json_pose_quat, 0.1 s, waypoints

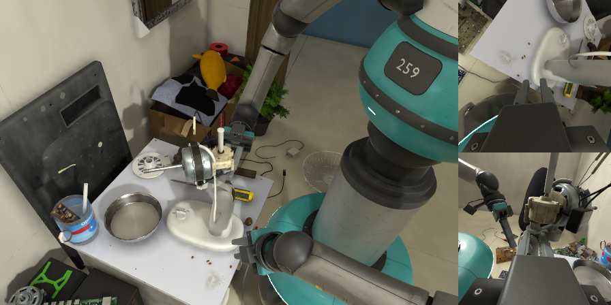R 219 -212 211, 62 78 -6, 78 -62 0, 15. L 238 -75 106, 12 -56 -82, -13 -83 54, 20. Camera 431 223 752, -32 -64 -70, -92 40 6
{"right": {"position": [0.219, -0.212, 0.211], "rotation": [0.298, -0.656, -0.318, -0.616], "gripper": 0.015}, "left": {"position": [0.238, -0.075, 0.106], "rotation": [0.288, 0.954, -0.046, 0.076], "gripper": 0.020}}

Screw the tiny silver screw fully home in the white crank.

{"right": {"position": [0.216, -0.208, 0.210], "rotation": [0.140, -0.715, -0.142, -0.670]}, "left": {"rotation": [0.284, 0.955, -0.046, 0.075]}}
